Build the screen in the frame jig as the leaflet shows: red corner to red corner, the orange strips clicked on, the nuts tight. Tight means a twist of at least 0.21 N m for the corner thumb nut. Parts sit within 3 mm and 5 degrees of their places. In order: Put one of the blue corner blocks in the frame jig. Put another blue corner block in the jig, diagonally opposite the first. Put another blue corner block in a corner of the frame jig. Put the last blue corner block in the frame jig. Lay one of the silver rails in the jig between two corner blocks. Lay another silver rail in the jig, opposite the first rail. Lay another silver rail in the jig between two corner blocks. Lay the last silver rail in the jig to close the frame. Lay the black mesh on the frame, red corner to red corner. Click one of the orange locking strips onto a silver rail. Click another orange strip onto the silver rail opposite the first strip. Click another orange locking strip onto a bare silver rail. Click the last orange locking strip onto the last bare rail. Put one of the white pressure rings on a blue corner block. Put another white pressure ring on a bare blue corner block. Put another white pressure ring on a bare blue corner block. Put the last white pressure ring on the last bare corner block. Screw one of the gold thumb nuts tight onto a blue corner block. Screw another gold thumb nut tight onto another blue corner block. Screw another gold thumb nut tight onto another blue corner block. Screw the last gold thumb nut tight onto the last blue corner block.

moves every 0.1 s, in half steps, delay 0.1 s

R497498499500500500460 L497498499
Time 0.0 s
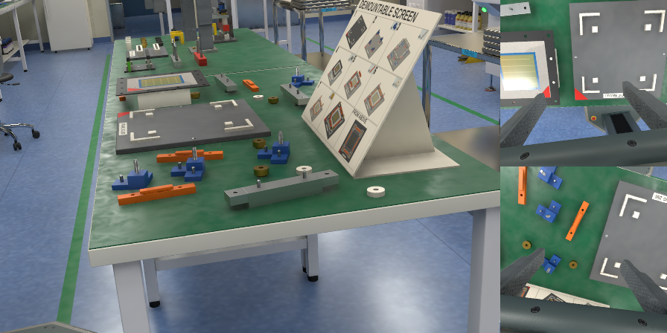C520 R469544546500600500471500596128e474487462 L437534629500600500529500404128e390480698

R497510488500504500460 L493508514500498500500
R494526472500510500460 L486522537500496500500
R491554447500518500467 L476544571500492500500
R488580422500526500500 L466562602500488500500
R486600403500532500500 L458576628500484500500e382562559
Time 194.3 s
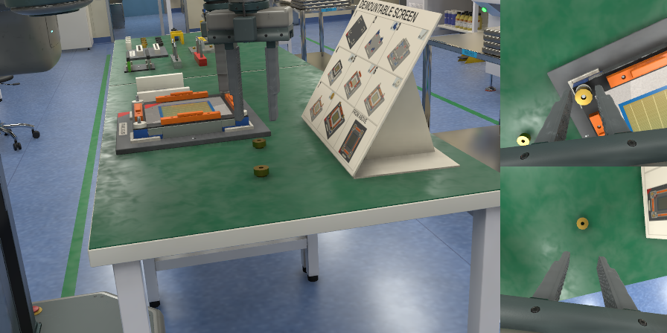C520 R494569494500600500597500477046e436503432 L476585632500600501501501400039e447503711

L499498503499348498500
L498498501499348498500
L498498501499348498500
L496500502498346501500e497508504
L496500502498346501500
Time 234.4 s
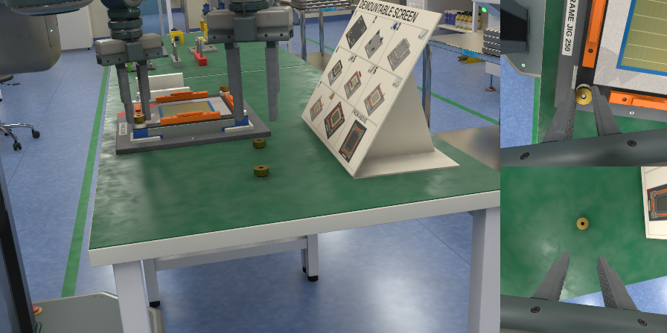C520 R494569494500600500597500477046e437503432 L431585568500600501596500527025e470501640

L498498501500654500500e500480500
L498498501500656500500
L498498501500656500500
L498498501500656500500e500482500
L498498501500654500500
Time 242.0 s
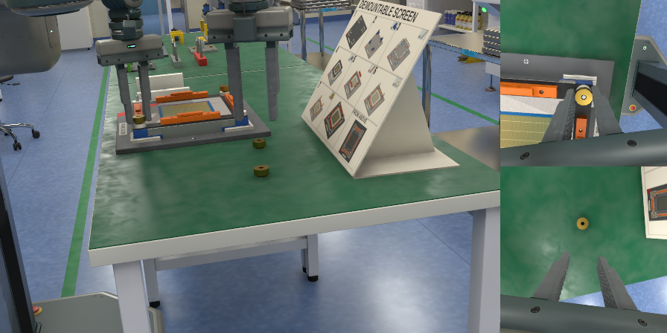C520 R494569494500600500597500477046e437503432 L431586568500600500407500464027e470492638

hold
hold
L499500503500502500519
hold
hold
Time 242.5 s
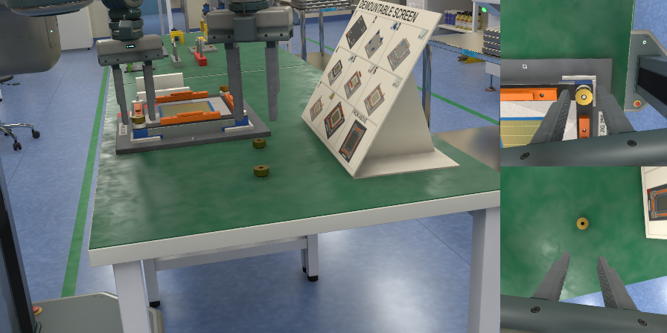C520 R494569494500600500597500477046e437503432 L431586568500600500405500469046e470492639

L496498502
R497498504500498500506 L496496502
R498508519500490500500 L496478502
R499520540500478500500 L498454505
R500544562499464498500 L505442540
R502564576499456498500 L514444582e491450599
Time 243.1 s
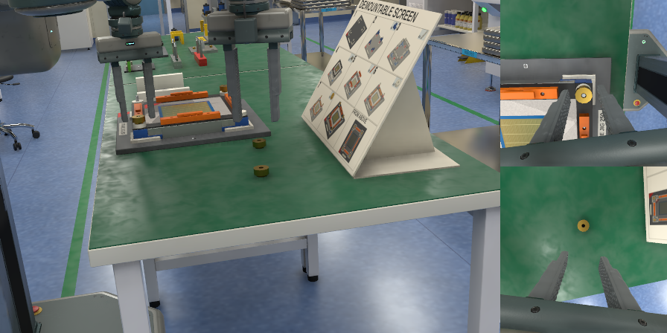C520 R494571497500600500599500483052e440504434 L431582568500600500405500469046e469488641

R499574564500464500500 L521460625e485458644
R500568542500476500500 L525472649
R498548519 L525482658500500500500
L525488663
R496510502 L525490663e433492692
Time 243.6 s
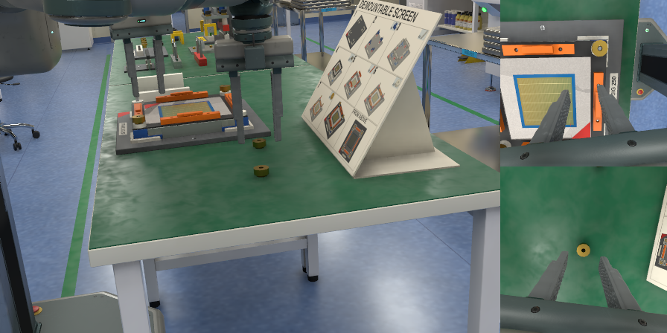C520 R495584506500600499600500503052e446508438 L436575593500600499405500469046e464482673

L526490664e415492692
L526490664502498499500e399492686
L526490664502492499500e383500680
L524490665502476499500e368504672
L522490666502456499500e356510660
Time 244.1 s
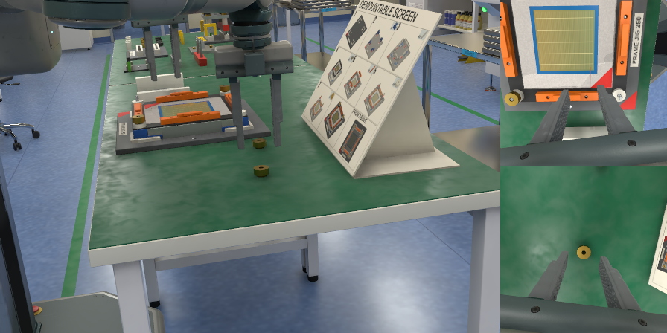C520 R495585507500600500600500503052e446508438 L441573623500600499405500468046e449481704

L520492667503434501500e346514649
L520492667503418501500e343516628
L518492666503406501500e342520611
L520490665502402499500e344522592
L518492666502400499500
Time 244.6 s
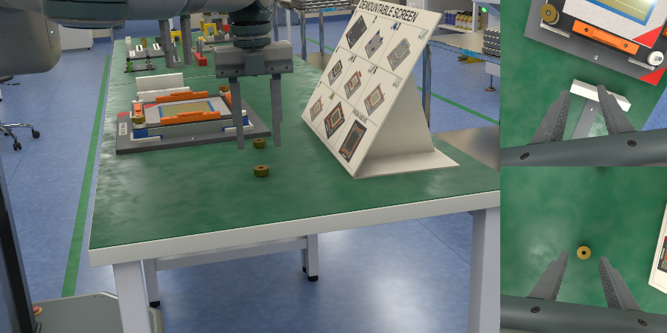C520 R495585507500600500600500503052e446508437 L447572659500600499432499427046e411485738

L519492668502400499500
L519492668503400501500
L520492667503400501500
L521490663503402501500e404526527
L518490657503406501500e421520519
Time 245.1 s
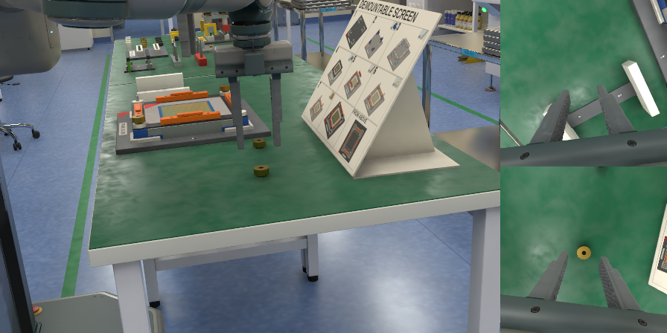C520 R495585507500600500600500503052e446508438 L450570688500600499487499401046e389491747

L516492634502420499500e443514511
L511494603502438499500e465510505
L508496565502460499500e481502502
L504496533e496500500
hold
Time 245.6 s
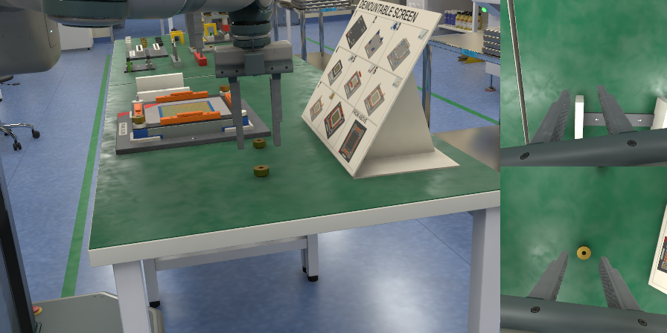C520 R495585507500600500600500503052e446508438 L453569713500600499537499407046e376494750

hold
hold
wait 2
R499498498
R498500496 L499498498
hold
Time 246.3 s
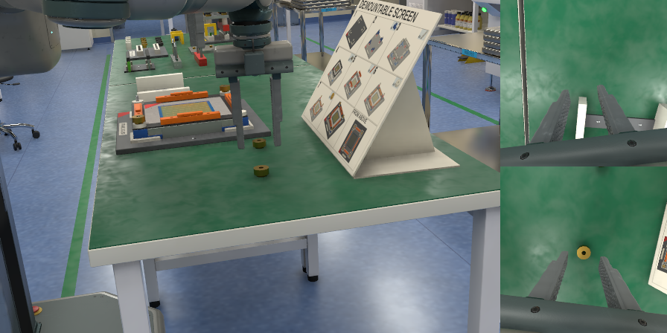C520 R495585507500600500600500503052e446508438 L454569715500600500541500409046e376494750

hold
R499498498 L499498498
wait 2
R498514501
R498532501
R498548501
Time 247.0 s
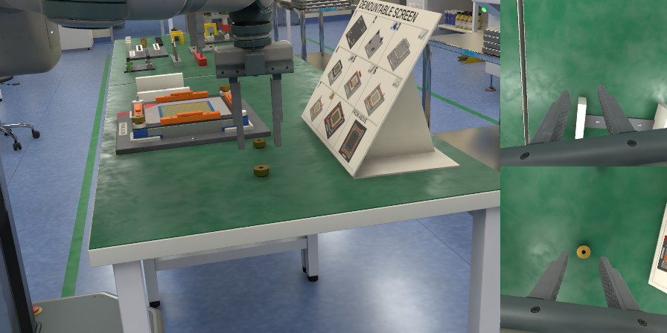C520 R495585506500600500600500503052e446509437 L454569715500600500541499409046e376494750

R499556498
R500552500
R497546499
R498530501
R497516499 L497498499
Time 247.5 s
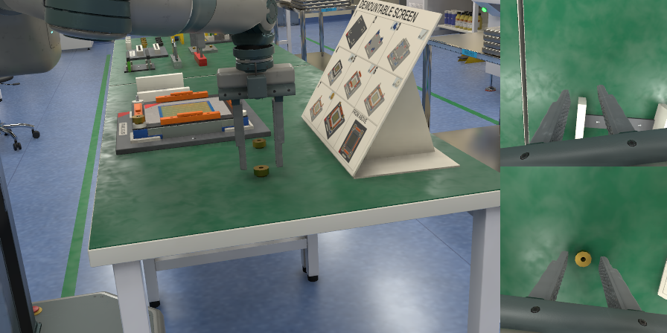C520 R495596506500600500600500503052e447513438 L454569715500600500541499409046e376494750

hold
hold
hold
R497498499502500499460
R497498499502500499460
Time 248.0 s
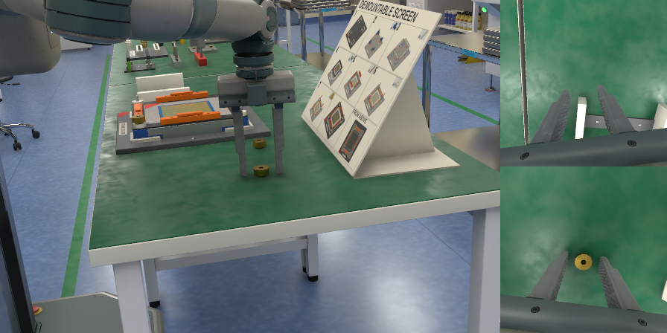C520 R495597506500600500600500503049e447513438 L454569715500600500541499409046e376494750

R497498499500500500466
hold
R500498500
hold
hold
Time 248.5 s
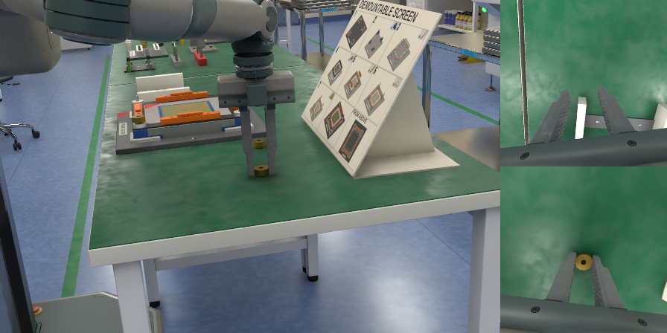C520 R495597506500600500600500503026e447513438 L454569715500600500541499409046e376494750

hold
R497470499
R496440502
R490398511502490499500e498462496
R479374530500472500500e511454506
R457392564500438500500
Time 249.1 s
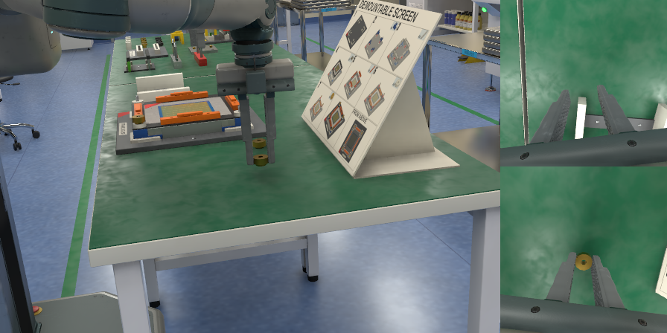C520 R495590507500600500600500504026e446511438 L454569715500600500541500409046e376494750

R434428599498404501500
R417466625498380501500
R410486639498368501500e591496577
R407494642501364502500e599496593
R406498643501362502500
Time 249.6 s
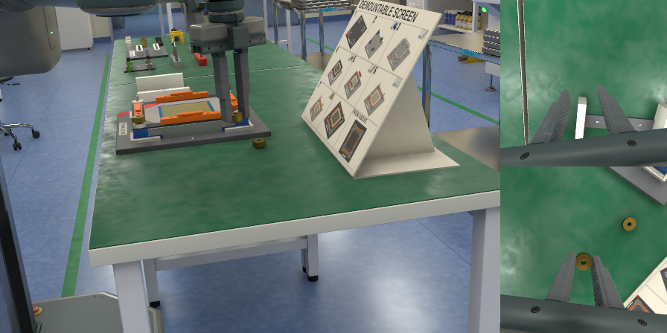C520 R481576528501600499573500569026e460506449 L454569715500600500541500409046e376494750

R404498644501362502500
R405498646501362502500
R405498646501362502500e605500665
R405500646501360502500
R406500643501360502500
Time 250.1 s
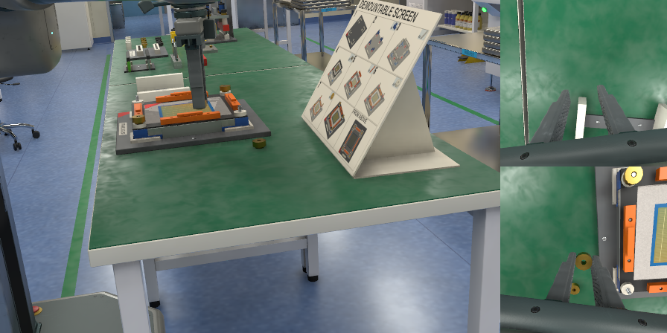C520 R465576555501600500495501600026e477506471 L454569715500600500541500409046e376494750

R404500644500362500500
R405498641500362500500e553498714
R405498641501362502500
R405498641501362502500
R405498641503364501500
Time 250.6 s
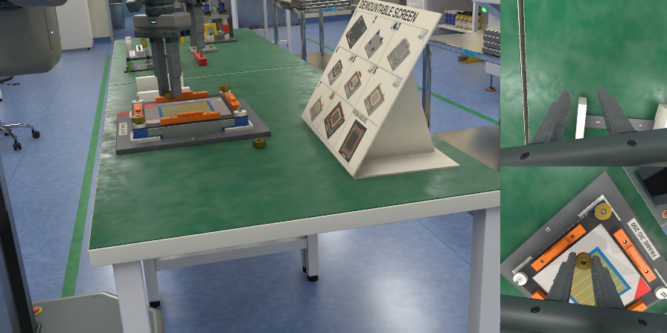C520 R446576584501600499415501552026e492506513 L454569715500600500541499409046e376494750

R410498634503370501500
R418500622503382501500
R436508594503408501500
R455514565502436499500
R474514534502464499500
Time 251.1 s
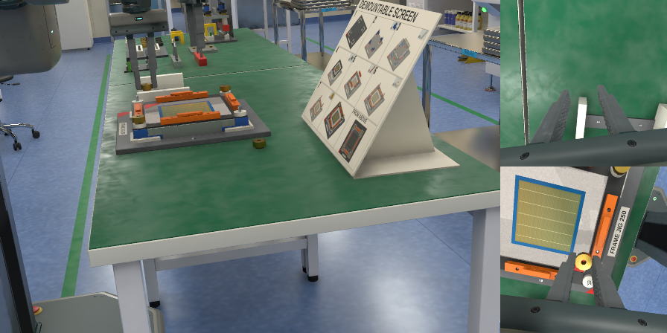C520 R428577611500600499406500465026e488507554 L454569715500600499541499409046e376494750

hold
hold
hold
hold
R493500508
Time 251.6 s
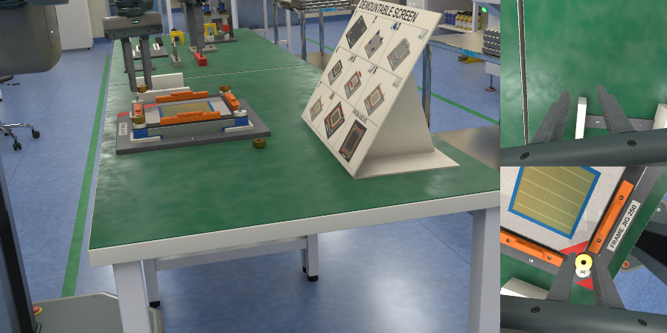C520 R426578615500600500411500455026e488508557 L454569715500600499541499409046e376494750

R487500519
R479500530
R475500536
R476502533
R481506525
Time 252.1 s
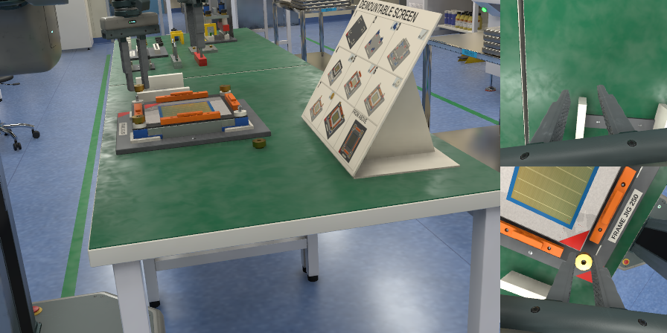C520 R423579620501600500411500455026e485508564 L454569715500600499541499409046e376494750

R489510514
R494512505
R498512501
R497512499
R499514498
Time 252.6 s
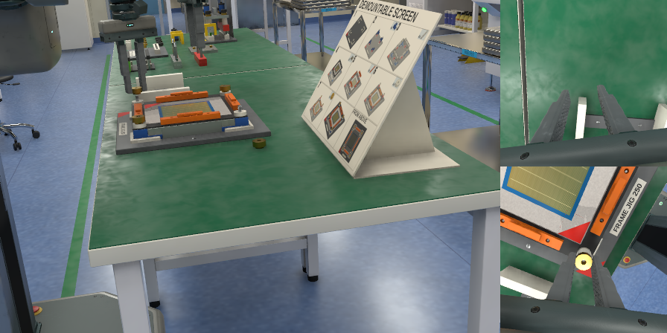C520 R422581622500600500411500455026e484510566 L454569715500600499541499409046e376494750

R499516498
R498516496
R498514496
R498510496
hold
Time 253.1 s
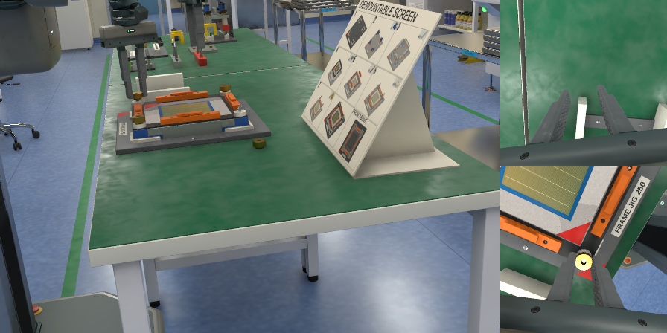C520 R421584622500600500411500455025e484512566 L454569715500600499541499409046e376494750

R499502498
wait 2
R499502498500546500500
R499502498500594500500
R499502498500632500500
R499502498500648500500
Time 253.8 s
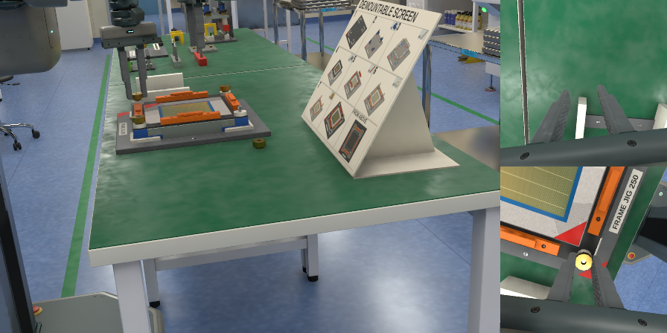C520 R421584622500600500402500481025e484514566 L454569715500600499541499409046e376494750

R499502498500654500500
R499502498500654500500
R499502498500656500500
R497502499500656500500
R497500499500656500500
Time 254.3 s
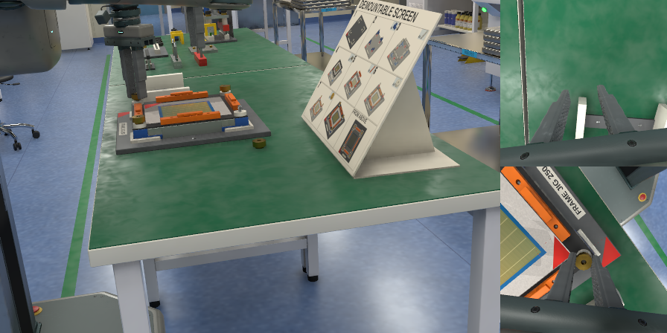C520 R422584622500600500427500568025e484518565 L454569715500600499541499409046e376494750

R497500499500654500500
R497500499502654499500
R497500499502654499500
R497500499502656499500
R497500499503656501500
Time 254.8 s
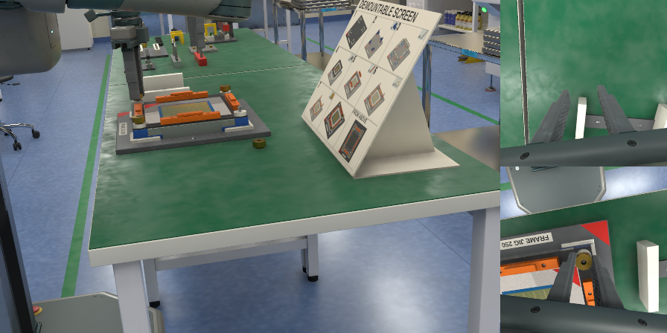C520 R422584622501600499534501594025e483525565 L454569715500600499541499409046e376494750

R497500499503656501500
R497500499503656501500
R498500501502656499500
R498500501500656500500
R498500501500654500500
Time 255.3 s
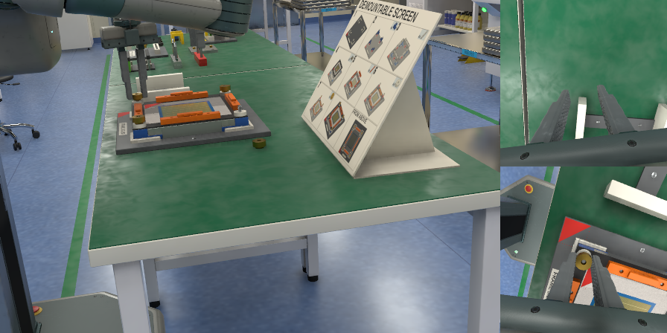C520 R422584622500600499599500516025e481532565 L454569715500600499541499409046e376494750

R498500501502654499500
R498500501502654499500
R498500501502656499500e485550496
R500500500502656499500
R500500500502656499500
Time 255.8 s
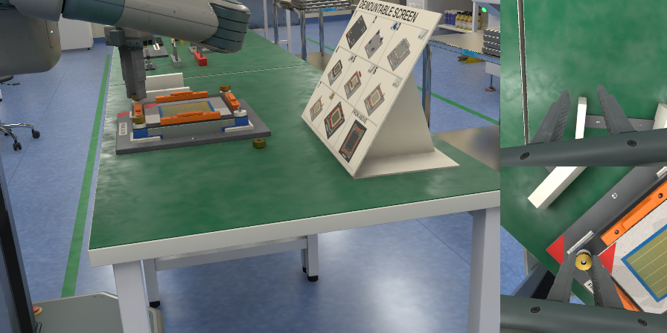C520 R421585622500600499562500421025e478541564 L454569715500600499541499409046e376494750

R500500500502652499500
R500500500502618499500
hold
R500500500500532500500
hold
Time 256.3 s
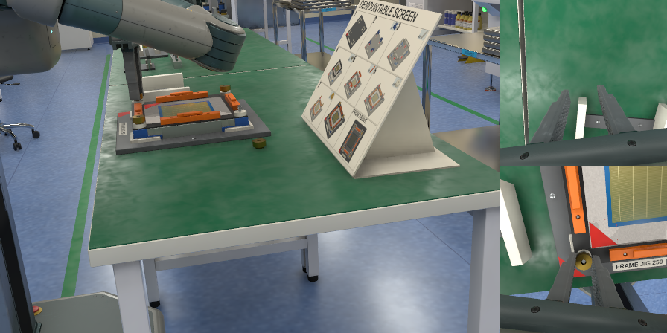C520 R421585622500600500486500401025e476547564 L454569715500600499541499409046e376494750

hold
hold
R500500500502500499514
hold
R499500498500500500500
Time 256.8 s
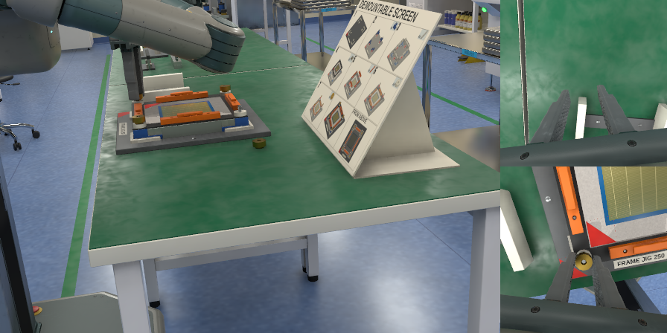C520 R421585622500600500483500402039e475547564 L454569715500600499541499409046e376494750

hold
R498498496500484500500
R498498496500440500500
R499498498500396500500
R499498498500366500500
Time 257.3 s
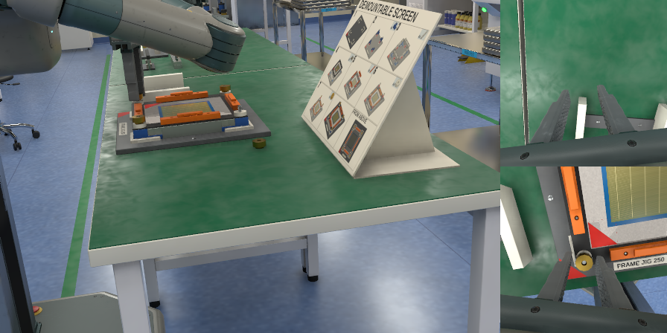C520 R421585622500600500492500400039e476546564 L454569715500600499541499409046e376494750

R497498499500352500500
R499498498500348500500
R498498496500348500500
R498498496501348502500
R499498498501348502500e512466497
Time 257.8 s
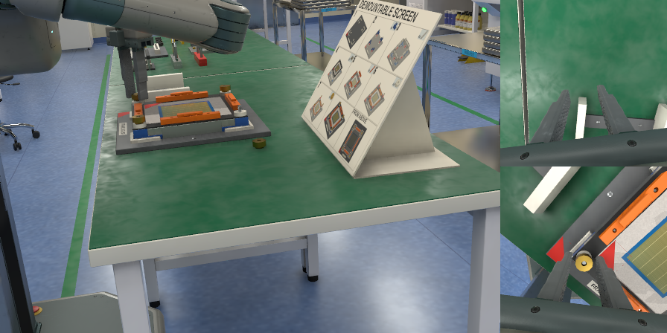C520 R422585622500600499585499447039e480535565 L454569715500600499541499409046e376494750

R499498498501348502500
R499498498500348500500
R498498496500348500500
R499498498500346500500
R497498499500346500500
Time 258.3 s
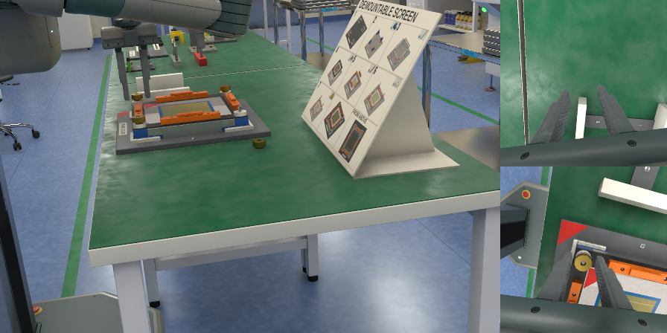C520 R422585622500600499588500547039e482528565 L454569715500600499541499409046e376494750

R499498498500348500500
R496498497501348502500
R499498498500348500500
R498500496500348500500
R499498498500348500500
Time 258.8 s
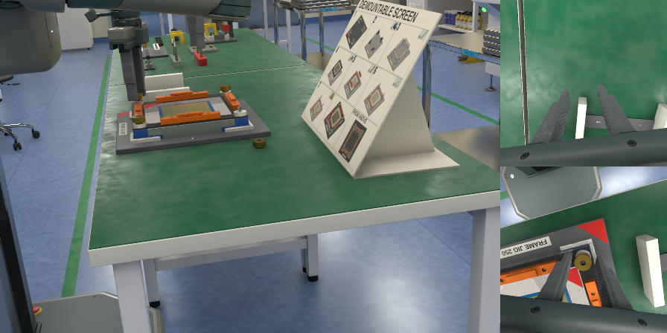C520 R422585622501600500502500600039e483521565 L454569715500600499541499409046e376494750

R497498499500346500500
R499498498500346500500
R499498498500346500500e501482502
R499498498500348500500
R499498498500348500500
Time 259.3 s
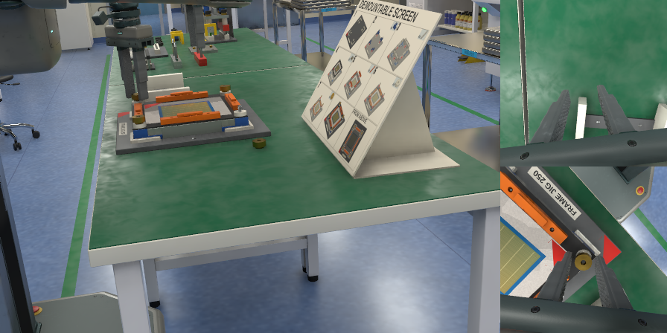C520 R422585622500600500420500560039e484516565 L454569715500600499541499409046e376494750

R499498498500348500500
R498498496500348500500
R496500497500364500500
R498498496500408500500
R497498499500452500461
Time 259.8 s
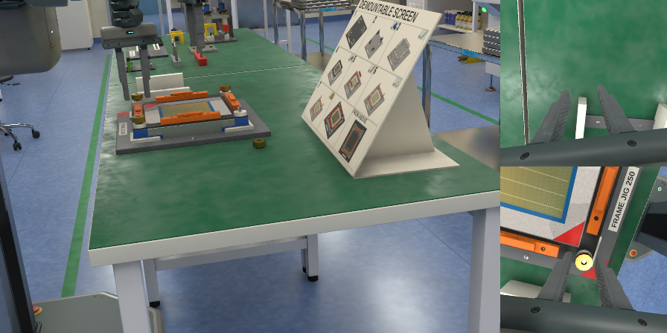C520 R422585622500600500408500461039e484512566 L454569715500600499541499409046e376494750

hold
hold
hold
R499500498502518499500
R499500498502560499500
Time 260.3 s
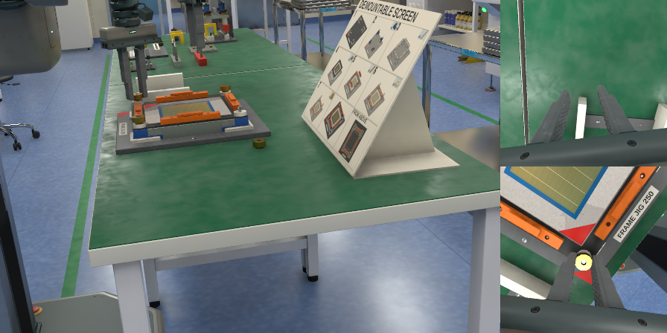C520 R421585622500600500418500443025e484511566 L454569715500600499541499409046e376494750

R499500498502604499500
R499500498500634500500
R499500498500648500500
R499500498500652500500
R499500498500652500500
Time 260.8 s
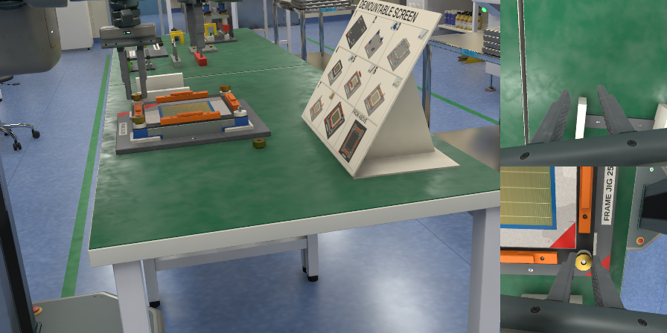C520 R422585622500600500400500504025e484514566 L454569715500600499541499409046e376494750

R499500498500652500500
R499500498500652500500
R499500498500654500500
R497500499500654500500
R497500499500654500500
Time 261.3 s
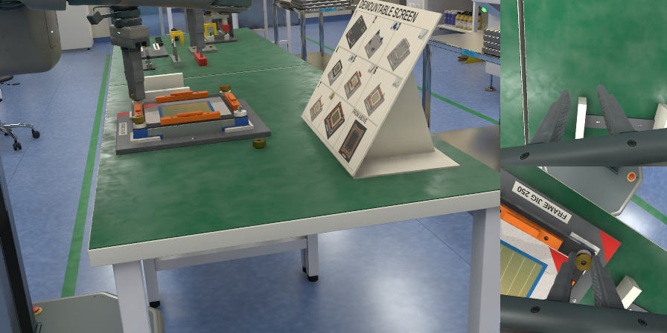C520 R422585622500600500454500589025e484519565 L454569715500600499541499409046e376494750

R497500499500652500500
R497500499502652499500
R497500499502652499500
R497500499502654499500
R497500499500654500500
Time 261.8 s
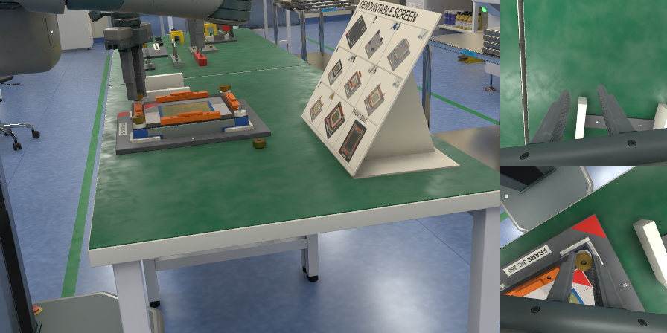C520 R422585622500600499564500577025e482527565 L454569715500600499541499409046e376494750

R497500499501654502500
R497500499502652499500e489546496
R497500499502652499500
R498500501502652499500
R498500501503654501500
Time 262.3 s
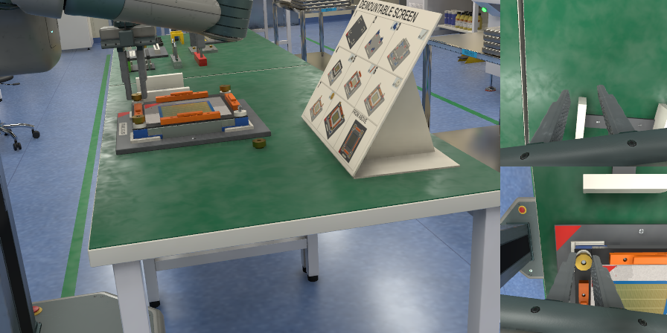C520 R421585622500600499598500482025e480535564 L454569715500600499541499409046e376494750

R498500501503654501500
R500500500502654499500
R500500500500650500500
R500500500500646500500e498510496
R500500500502634499500
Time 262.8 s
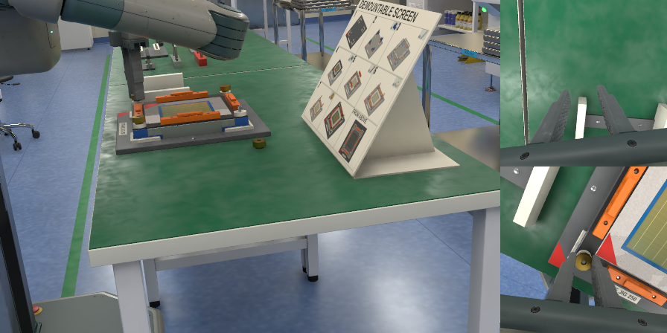C520 R421585622500600500543500410025e478542564 L454569715500600499541499409046e376494750

R500500500502594499500
R500500500502552499500
hold
hold
hold
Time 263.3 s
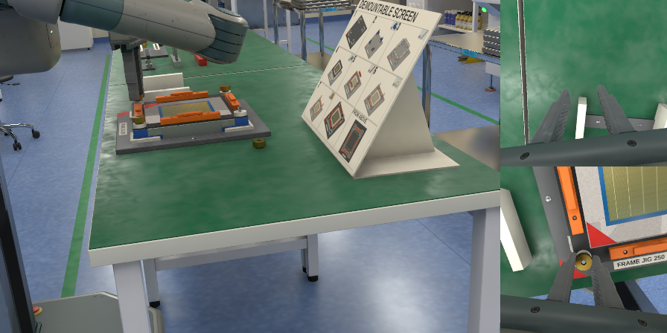C520 R421585622500600500483500402025e478543564 L454569715500600499541499409046e376494750

R500500500500500500514
hold
hold
R496498497502470499500
R496498497502424499500
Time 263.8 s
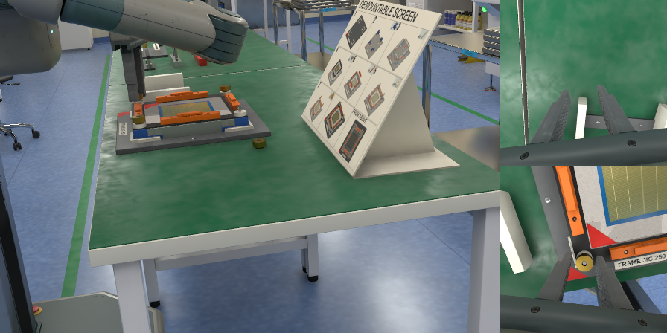C520 R422585622500600500483500402039e478542564 L454569715500600499541499409046e376494750

R498498496502382499500
R498498496500358500500
R499498498500350500500
R499498498500346500500
R499498498500346500500
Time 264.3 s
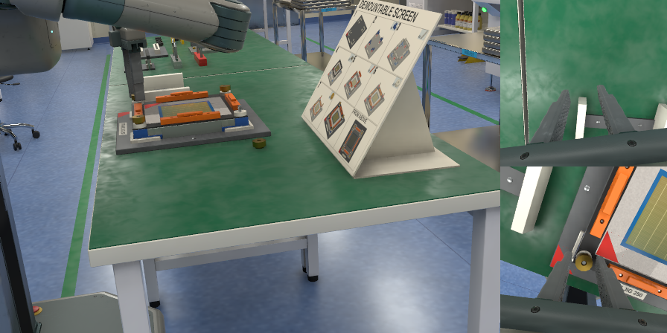C520 R422585622500600500561500421039e480534564 L454569715500600499541499409046e376494750

R499498498500346500500
R498498496500346500500
R498498496500344500500
R496498497500344500500
R499498498500344500500
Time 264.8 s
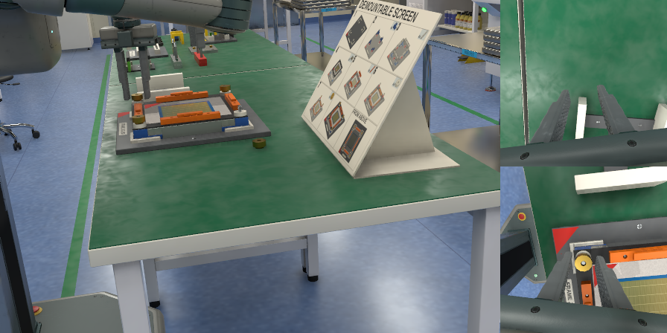C520 R422585622500600500599500515039e483526565 L454569715500600499541499409046e376494750

R497498499500346500500
R499498498500346500500
R499498498498346501500
R499498498498346501500
R499498498500346500500
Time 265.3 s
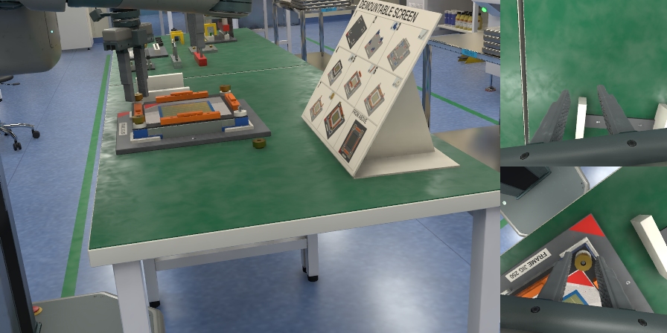C520 R422585622501600500544500590039e483521565 L454569715500600499541499409046e376494750

R499498498500346500500
R499498498500344500500
R497498499500344500500
R497498499500346500500
R498498496500346500500
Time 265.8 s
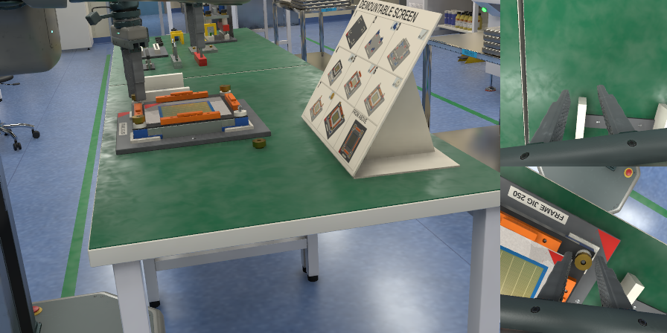C520 R422585622501600500433500575039e484514566 L454569715500600499541499409046e376494750

R498498496500376500500
R498498496500420500461
hold
hold
hold
